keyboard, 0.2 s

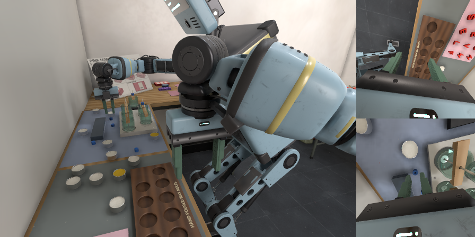R -355 359 941, 1 100 1, 96 -1 28, 23. L 35 245 321, 0 100 0, -96 0 -27, 70. Base. Camera 408, -1 40 92, 100 2 0

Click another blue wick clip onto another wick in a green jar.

R> f1
